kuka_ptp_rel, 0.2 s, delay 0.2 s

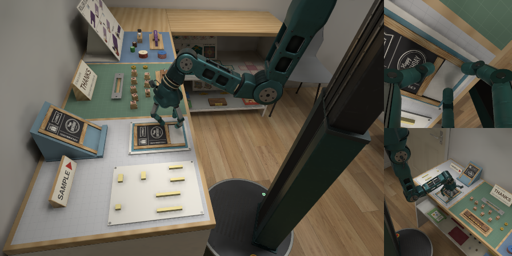R joints -14 1 109 11 -78 162, 409 95 892, -9 -6 -99, -84 -54 11, 47, tips 0 -32 152, 28 16 152, -27 16 152. Torso joints 778. Base. Camera 152 683 1456, 21 -70 -68, -94 -35 7

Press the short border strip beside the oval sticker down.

PTP_REL {A1 -0.05, A2 0.00, A3 -0.74, A4 -0.39, A5 0.45, A6 0.33}
GRIP(47.2)
